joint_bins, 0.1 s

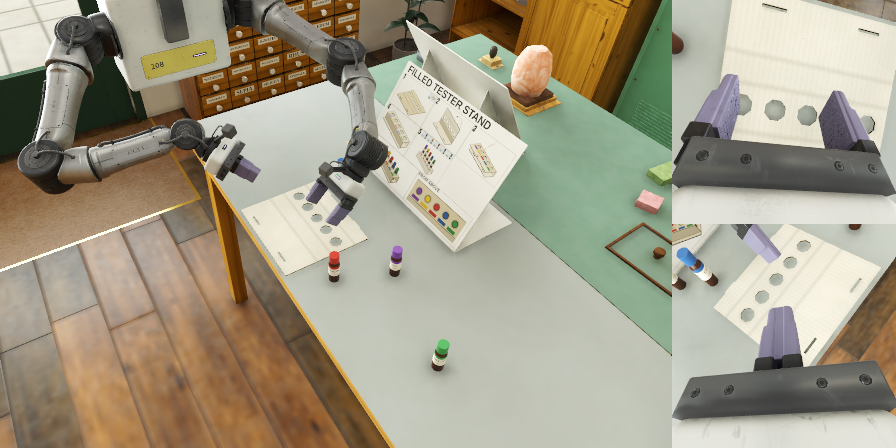R joints 66 32 -73 113 36 -50 -138, 563 1 135, 63 61 -49, 70 -72 0, 0. L joints 82 24 -90 51 -51 63 -73, 699 118 77, 4 -70 -71, -100 -5 -1, 80. Torso joints 296. Base. Camera 1516 -334 986, -60 36 -72, 50 86 1

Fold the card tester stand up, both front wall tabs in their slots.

128 128 128 128 129 128 128 0 134 139 120 153 120 107 157 216 127 128 128 128
